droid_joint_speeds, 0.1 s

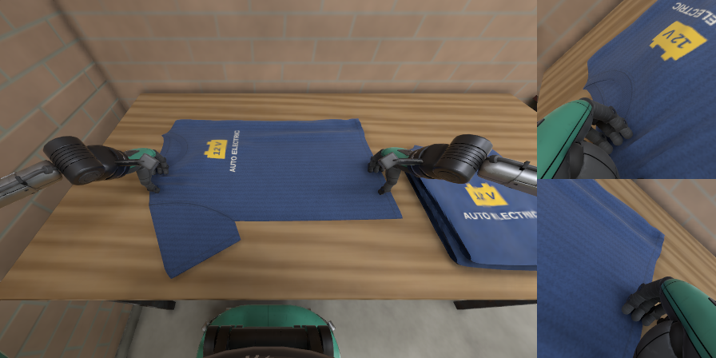R joints 64 82 -72 123 46 -52 55, 486 -303 16, 0 0 -100, 100 -1 0, 60, tips 15 9 124, 21 84 125, 4 84 125, -12 84 122, -28 87 110. L joints 27 77 -31 123 43 -57 50, 485 301 16, 1 -1 -100, -100 -1 -1, 47, tips 15 -16 124, 21 -79 125, 4 -78 125, -13 -74 122, -28 -76 109. Torso joints 190. Base. Head 0 42. Camera 163 0 447, 60 0 -80, 0 -100 0

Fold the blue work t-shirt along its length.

[0.00, -0.01, 0.00, -0.02, 0.01, 0.00, -0.01, 0.43, -0.003, 0.021, 0.000, 0.000, -0.027, 0.000, 0.000, -0.030, -0.004, 0.000, -0.025, 0.000, -0.001, -0.027, 0.001, 0.02, -0.03, 0.00, -0.02, 0.00, -0.02, -0.02, 0.60, 0.005, -0.071, -0.010, 0.000, 0.038, -0.005, 0.000, 0.028, -0.001, 0.000, 0.015, 0.000, 0.000, 0.000, 0.000, 0.000, 0.000, 0.000, 0.00, 0.00, 0.00]
